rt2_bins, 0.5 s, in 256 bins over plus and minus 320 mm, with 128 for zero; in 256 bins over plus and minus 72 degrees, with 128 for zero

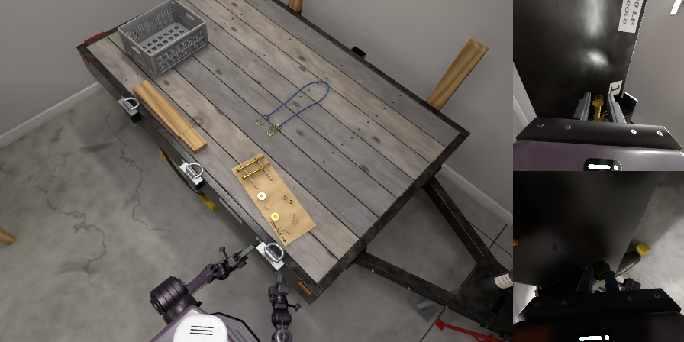R 475 83 638, 63 71 -31, -44 0 -90, 18. L 475 248 632, 81 -18 56, -57 -1 82, 29. Base. Camera 116 -71 2246, 35 33 -88, 73 -68 4

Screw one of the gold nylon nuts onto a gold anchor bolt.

0 128 128 127 128 92 128 254 128 128 129 127 179 128 188 128 128 128
